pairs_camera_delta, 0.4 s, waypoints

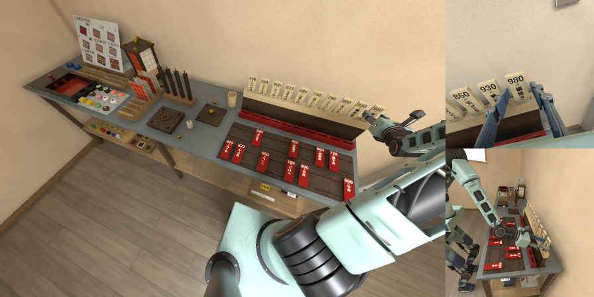R 701 -150 688, 39 -52 76, 91 36 -22, 55. Base. Camera 718, 0 -53 -85

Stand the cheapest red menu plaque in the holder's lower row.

position x=-40 y=+34 z=-32 rotation rx=-13.8 ry=-0.4 rz=+14.3 | base forward=+0 left=+0 turn_left=+0.0
